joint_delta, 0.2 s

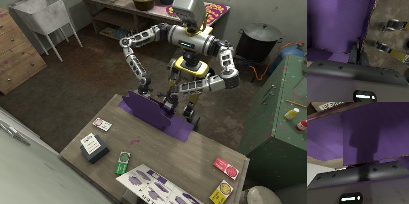R joints 89 30 -114 99 -131 58 -96, 538 -114 41, 54 3 -84, -4 100 0, 2. L joints 101 27 -119 96 -77 57 -24, 445 78 67, -1 -17 -99, -100 -6 2, 9. Torso joints 436. Base. Camera 983 377 969, -47 -37 -80, -57 82 -5

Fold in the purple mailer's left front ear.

R491498495498484494508499 L493500509483523513472491 B500500500
